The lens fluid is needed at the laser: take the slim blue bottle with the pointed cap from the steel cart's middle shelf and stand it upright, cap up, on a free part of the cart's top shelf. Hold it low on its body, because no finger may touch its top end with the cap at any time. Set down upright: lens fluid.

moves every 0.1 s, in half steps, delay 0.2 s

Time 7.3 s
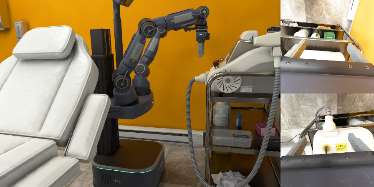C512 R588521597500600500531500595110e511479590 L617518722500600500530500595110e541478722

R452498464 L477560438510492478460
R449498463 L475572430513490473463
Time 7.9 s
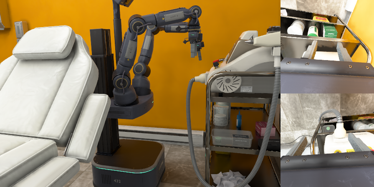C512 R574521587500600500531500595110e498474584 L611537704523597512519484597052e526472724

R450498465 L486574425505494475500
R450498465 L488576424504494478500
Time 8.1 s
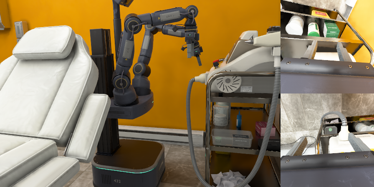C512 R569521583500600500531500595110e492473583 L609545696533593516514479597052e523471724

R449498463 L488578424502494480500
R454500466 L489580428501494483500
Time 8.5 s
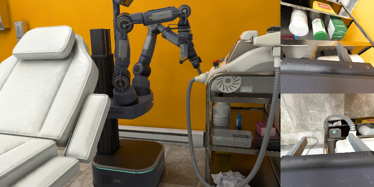C512 R559521575500600500531500595110e482471580 L607562680546586520506474596052e530472716

L495584428497496484500
L499584429496498487500
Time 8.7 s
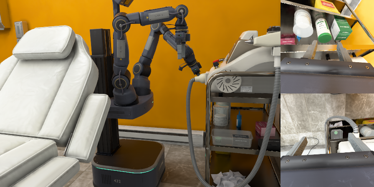C512 R555521572500600500531500595110e478471580 L606571672551584521503474596052e534473708

L503584428494498487500
L509580433492498486500
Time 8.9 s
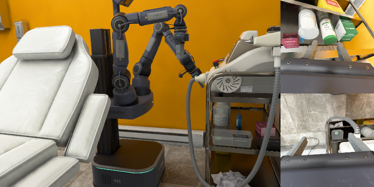C512 R554521572500600500531500595110e477471580 L606580665555581521501474597052e540475699

L512582429490498486500
L518580430486498489500
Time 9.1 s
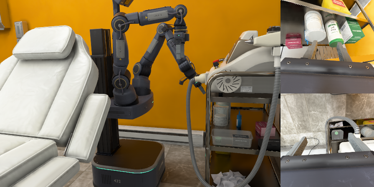C512 R554521572500600500531500595110e477471580 L607589657558579520499476597052e544480688

L524580428483498491500e537568428
L531578430483496491500
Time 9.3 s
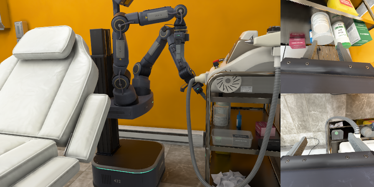C512 R554521572500600500531500595110e477471580 L609598649562577518497480598052e548485677

L540574432483496491500
L551572434482494489500
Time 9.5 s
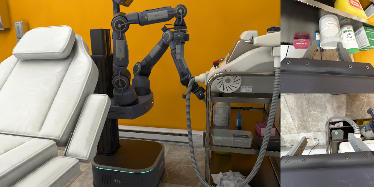C512 R554521572500600500531500595110e477471580 L611607642564576514496486599052e552493669

L562568442484490488500
L574560448487486485500
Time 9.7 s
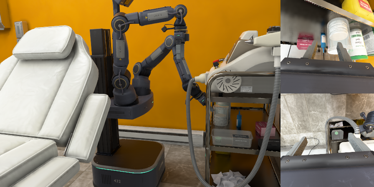C512 R554521572500600500531500595110e477471580 L616615634566574510493492599052e555501662

L585552458492482480500
L586540474496480474500
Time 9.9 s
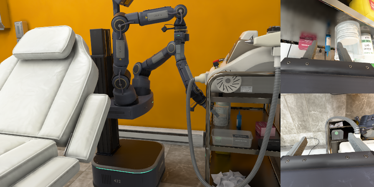C512 R554521572500600500531500595110e477471580 L623622628569572510489497599052e558510656

L581530486502478472500
L560516499506478477500
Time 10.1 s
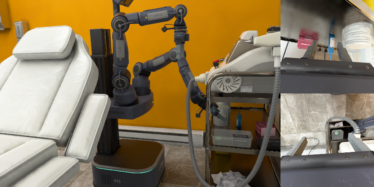C512 R554521572500600500531500595110e477471580 L632628624574566513482501598052e561521652

L537506505507482483500
L521498506505488490500
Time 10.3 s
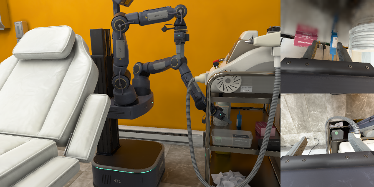C512 R554521572500600500531500595110e477471580 L640631623578559520474501597052e562533648

L510496505503494495500
hold
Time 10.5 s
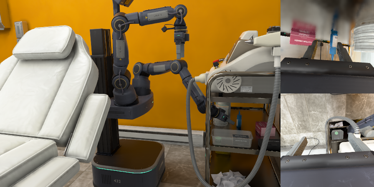C512 R554521572500600500531500595110e477471580 L643632623580554527468500595052e562540646

hold
hold
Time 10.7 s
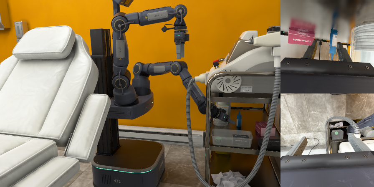C512 R554521572500600500531500595110e477471580 L644632623580553528467500594052e562542646

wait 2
R499498502 L501496502
R497496503
L499498502
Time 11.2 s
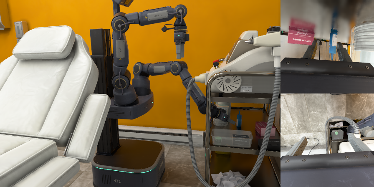C512 R554521572500600500531500595110e477471580 L644632623580553528467500594052e562542646

R499498502
hold
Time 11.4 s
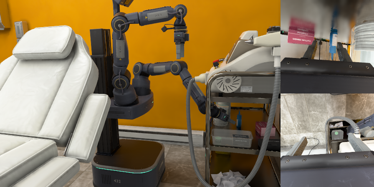C512 R554521572500600500531500595110e477471580 L644631624580553528467500594052e562542646

hold
R499500502
R499504502
R499510502e502512499 L501496502e501502504
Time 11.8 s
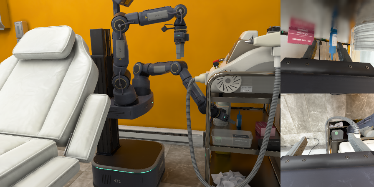C512 R554521572500600500531500595110e477471580 L644632624580553528467500594052e562542646

R499514502e502518499 Le501502504
R499516502e502522499 Le501502504
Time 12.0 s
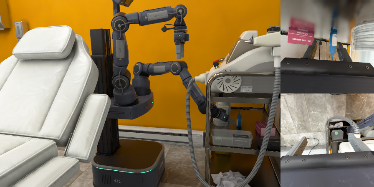C512 R554521572500600500531500595110e477471580 L644632624580553528467500594052e562542646

R499518502e502522499 L498496501e499502502
R498524501e502528501 Le499504504
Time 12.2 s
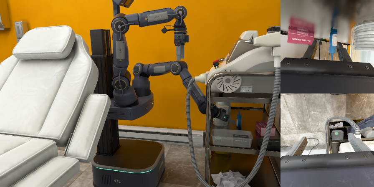C512 R554523572500600500531500595110e476473580 L644632624580553528467500594052e562542647

R498528501e502530501 Le499506504
R499530502e502534499 Le497506505
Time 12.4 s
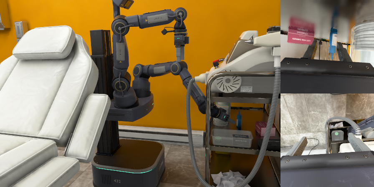C512 R554525572500600500531500595110e476475580 L644631624580553528467500594052e562542647

R499532502e502536499 Le497506505
R499536502e502540499 Le498508507
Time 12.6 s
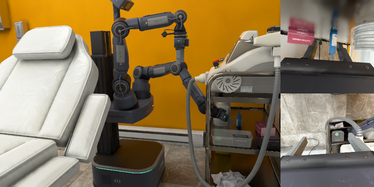C512 R554528572500600500531500595110e476478580 L644631624580553528467500594052e562543647

R499538502e502540499 Le498510509
R499540502e502542499 Le497510509
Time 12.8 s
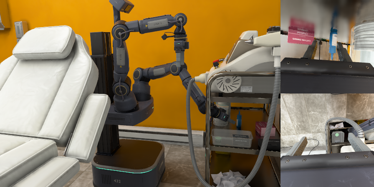C512 R554532572500600500531500595110e476482580 L644631624580553528467500594052e561543648

R499542502e502542499 Le497510509
R499544502e502542499 Le497512509
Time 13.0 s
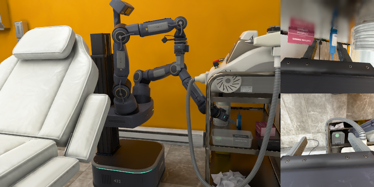C512 R554536572500600500531500595110e476486580 L644631624580553528467500594052e561544649

R499544502e502542501 Le497512509
R499544502e502542501 Le495514510
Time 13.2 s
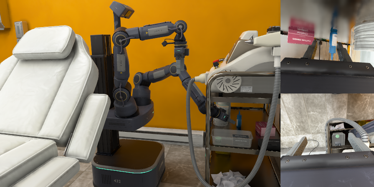C512 R554541572500600500531500595110e476491580 L644631624580553528467500594052e561545650

R499542502e502542499 Le495514510
R498544501e502542499 Le495516510
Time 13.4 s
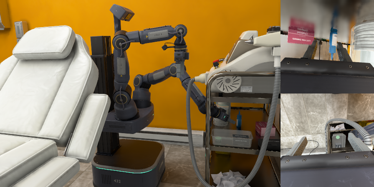C512 R554546572500600500531500595110e476495580 L644631624580553528467500594052e560546651

R500542500e502542499 Le495516512
R501540502e502542499 Le495516512
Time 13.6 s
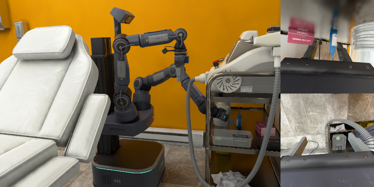C512 R554551572500600500531500595110e476500580 L644631624580553528467500594052e560547652

R499540502e502542499 Le495518512
R499542502e502544499 Le495520512
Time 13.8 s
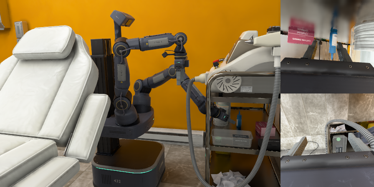C512 R554556572500600500531500595110e476504580 L644631624580553528467500594052e559549653

R499538502e502542501 Le493520511
R498534501e502542501 Le493520511
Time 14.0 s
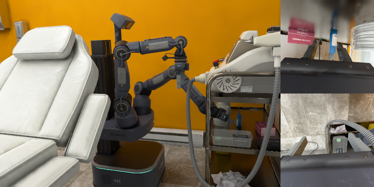C512 R554560572500600500531500595110e476509580 L644631624580553528467500594052e558551654

R498532501e502542499 Le495522512
R500530500e502540499 Le495520512
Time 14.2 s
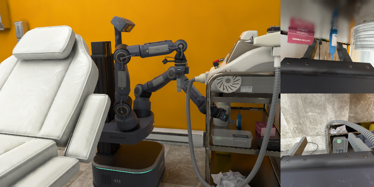C512 R554565572500600500531500595110e476513580 L644631624580553528467500594052e558553656

R501526502e502532499 Le497518509
R499524502e502526499 Le496516507
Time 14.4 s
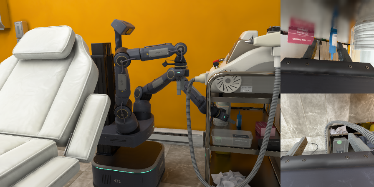C512 R554568572500600500531500595110e476518580 L644631624580553528467500594052e557555657

R499520502e502522499 L501500502e497514505
R499516502e502516499 Le499512502
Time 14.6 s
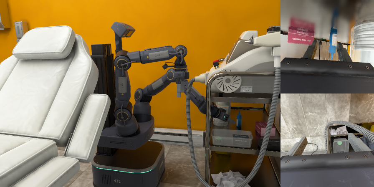C512 R554571572500600500531500595110e477521580 L644631624580553528467500594052e556556658

R499512502e502512499
R498508501e501508502 L498500501
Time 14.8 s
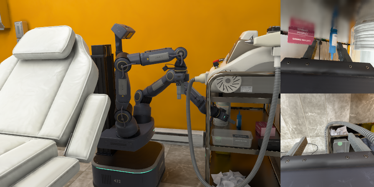C512 R554574572500600500531500595110e477524580 L644631624580553528467500594052e556558659

Re501506502
hold
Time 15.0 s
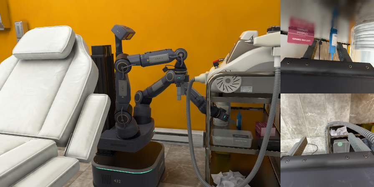C512 R554575572500600500531500595110e477525580 L644631624580553528467500594052e556558659

hold
L503500503500498500500
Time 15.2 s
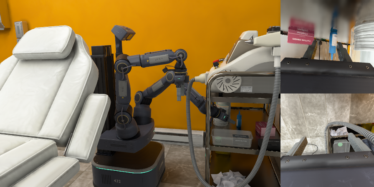C512 R554576572500600500531500595110e477526580 L644631624580553528467500594052e555559659

L511504509500490500500
L524508518500480500500
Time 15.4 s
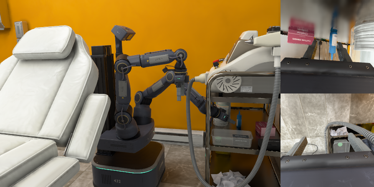C512 R554575572500600500531500595110e477526580 L644631624580553528467500594052e555559659

L535510525500470500500
L538510528499464498500
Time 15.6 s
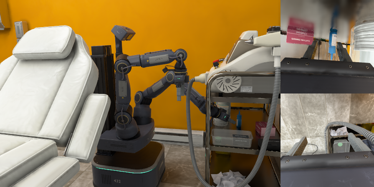C512 R554575572500600500531500595110e477526580 L645632624579553530464500593052e556560659

L538512530499464498500
L541514532500468500500
